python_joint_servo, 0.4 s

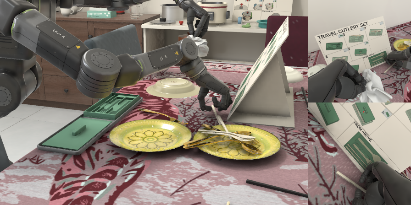R joints 64 22 -65 78 31 -68 50, 628 -95 757, 0 0 -100, 100 4 0, 7, tips 18 31 106, 18 63 108, 6 43 74, -10 40 66, -22 39 60. L joints 84 48 -69 91 88 -59 30, 580 154 953, -13 -41 -90, -95 31 0, 0, tips 15 -40 125, 24 -50 126, 3 -47 125, -10 -43 56, -22 -42 51. Torso joints 228. Base. Camera 479 -1302 1197, -3 95 -32, 100 3 -1
right.servo_j([1.110, 0.381, -1.137, 1.353, 0.536, -1.192, 0.881])
right.gripper.move(0.007)
right.move_thumb(0.018, 0.031, 0.106)
right.move_index(0.018, 0.063, 0.108)
right.move_middle(0.006, 0.043, 0.074)
right.move_ring(-0.010, 0.040, 0.066)
right.move_little(-0.022, 0.039, 0.060)
left.servo_j([1.469, 0.839, -1.202, 1.585, 1.532, -1.027, 0.528])
left.gripper.move(0.000)
left.move_thumb(0.015, -0.040, 0.125)
left.move_index(0.024, -0.050, 0.126)
left.move_middle(0.003, -0.047, 0.125)
left.move_ring(-0.010, -0.043, 0.056)
left.move_little(-0.022, -0.042, 0.051)
torso.move(0.228)
base.move(0.000, 0.000, 0.000)

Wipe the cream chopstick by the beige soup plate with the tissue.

right.servo_j([1.096, 0.375, -1.140, 1.337, 0.523, -1.170, 0.883])
right.gripper.move(0.008)
right.move_thumb(0.017, 0.031, 0.106)
right.move_index(0.018, 0.062, 0.108)
right.move_middle(0.007, 0.043, 0.075)
right.move_little(-0.021, 0.039, 0.060)
left.move_thumb(0.017, -0.060, 0.117)
left.move_index(0.021, -0.041, 0.122)
left.move_middle(0.005, -0.039, 0.121)
left.move_ring(-0.010, -0.042, 0.056)
left.move_little(-0.021, -0.042, 0.050)
